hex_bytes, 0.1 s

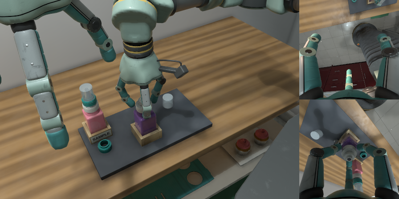R -37 438 468, 0 100 0, -76 0 -65, 45, tips 0 -30 147, 26 15 147, -27 16 147. L -120 185 239, 0 100 0, 67 0 74, 142, tips 0 82 147, 71 -41 147, -71 -41 147. Base. Camera 562, -4 67 74, 100 5 0

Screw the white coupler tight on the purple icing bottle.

800800800800803539AFE800800800800800800800800800800800800800800800000800800800800800800800800800800800800
